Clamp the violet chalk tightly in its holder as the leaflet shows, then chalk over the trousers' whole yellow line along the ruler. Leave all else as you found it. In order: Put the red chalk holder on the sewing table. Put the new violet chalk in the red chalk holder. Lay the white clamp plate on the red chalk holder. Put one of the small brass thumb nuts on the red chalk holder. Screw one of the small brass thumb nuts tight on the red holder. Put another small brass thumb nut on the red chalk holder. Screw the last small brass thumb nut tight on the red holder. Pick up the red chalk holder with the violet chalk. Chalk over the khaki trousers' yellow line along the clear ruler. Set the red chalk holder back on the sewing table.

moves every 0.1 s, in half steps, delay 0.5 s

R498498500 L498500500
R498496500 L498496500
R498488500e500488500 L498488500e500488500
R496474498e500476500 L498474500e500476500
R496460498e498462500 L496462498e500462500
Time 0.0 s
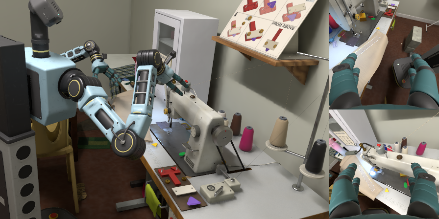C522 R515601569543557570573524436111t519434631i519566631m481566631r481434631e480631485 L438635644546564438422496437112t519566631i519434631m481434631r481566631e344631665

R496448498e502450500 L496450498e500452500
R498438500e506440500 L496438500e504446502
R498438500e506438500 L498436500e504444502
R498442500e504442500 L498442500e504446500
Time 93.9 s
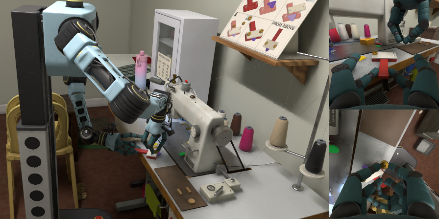C522 R499666550492600506434499425014t519486631i519516631m481511630r481490630e482590476 L484676563598508484484500401112t519570629i519441632m481481631r481517630e403621623

hold
hold
R502500498i500498499
R504504496
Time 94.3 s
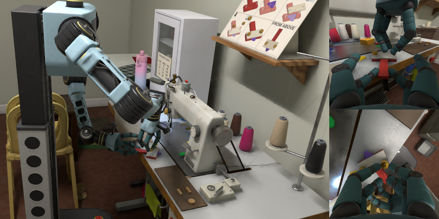C522 R496670556492599506439500421014t519486631i519517631m481512631r481488630e483593481 L484676563598508484484500401112t519570629i519441632m481481631r481517630e403621623

R504508496
R502514498r500499500
R500518500
R498518500m500501500
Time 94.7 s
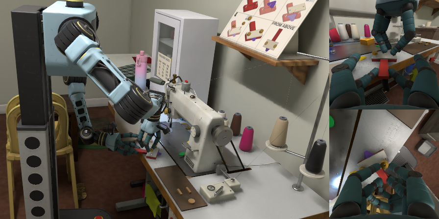C522 R496670556492599506439500421015t519486631i519517632m481513631r481488630e483593481 L484676563598508484484500401112t519570629i519441632m481481631r481517630e403621623

hold
hold
hold
hold
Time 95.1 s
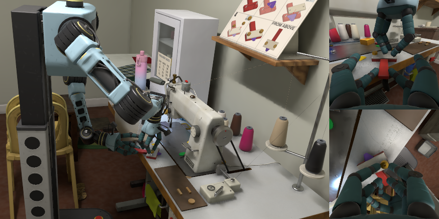C522 R497673555492599506439500421014t519486631i519517631m481513631r481488631e482594482 L484676563598508484484500401112t519570629i519441632m481481631r481517630e403621623

hold
R504500506498548500500
R511500511498594498500
R515500511498628498500
R519500509498638498500
R520500505498640500500
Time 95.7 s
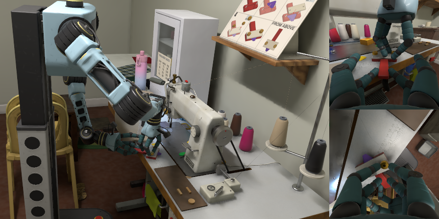C522 R496674555492599506439500421014t519485631i519516631m481514631r481487631e482594482 L484676563598508484484500401112t519570629i519441632m481481631r481517630e404621623

R522500500498642500500
R520500495498642500500
R519500489498642502500
R515500485498642502500
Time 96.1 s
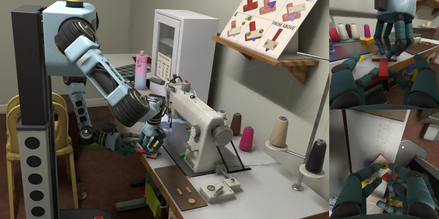C522 R499674557497600509407500463015t518486631i519517631m481514631r481487631e479598482 L484676563598508484484500401112t519570629i519441632m481481631r481517630e403621623

R513500483498642502500
R507500480498640502500
R504500478498640502500
R498500478498640502500t500500499m500501500r500498500
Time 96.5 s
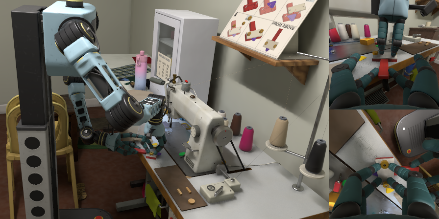C522 R502674557503600508407500536014t518486631i519517631m481514631r481487631e475602483 L484676563598508484484500401112t519570629i519441632m481481631r481516630e403621623

R493500479500642502500t500500499
R487500481500642500500
R483500483500642500500t501501500
R481498485500642500500t501502500
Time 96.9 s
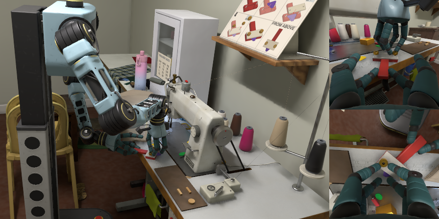C522 R505674554506600503465499594013t518486631i519515631m481514631r481487631e470607484 L484676563598508484484500401112t519570629i519441632m481481631r481516630e403621623

R479498488500642500500i500499500
R476500492498640500500
R474500498498640500500t500502500e445526534
R474500504498640500500i500498500e445524540
